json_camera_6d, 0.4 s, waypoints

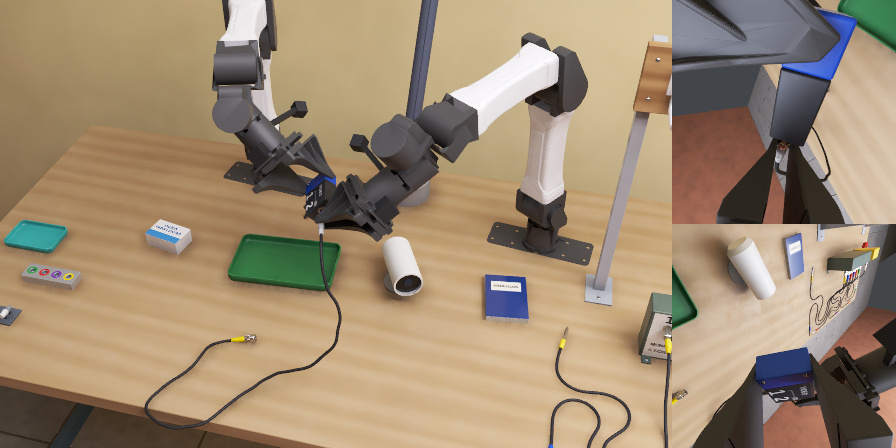R -28 -71 1349, 67 74 11, 67 -53 -52, 49. L -20 -6 1280, -76 61 20, 61 57 55, 13. Camera 1042, -3 -78 -63
{"right": {"position": [-0.028, -0.071, 1.349], "rotation": [0.329, -0.418, 0.847, 0.669, -0.529, -0.521], "gripper": 0.049}, "left": {"position": [-0.020, -0.006, 1.280], "rotation": [-0.220, -0.546, 0.809, 0.606, 0.573, 0.551], "gripper": 0.013}}

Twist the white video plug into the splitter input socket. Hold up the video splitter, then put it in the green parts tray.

{"right": {"position": [-0.028, -0.072, 1.349], "rotation": [0.327, -0.419, 0.847, 0.666, -0.534, -0.521], "gripper": 0.039}, "left": {"position": [-0.018, -0.008, 1.279], "rotation": [-0.220, -0.544, 0.810, 0.613, 0.568, 0.548], "gripper": 0.003}}
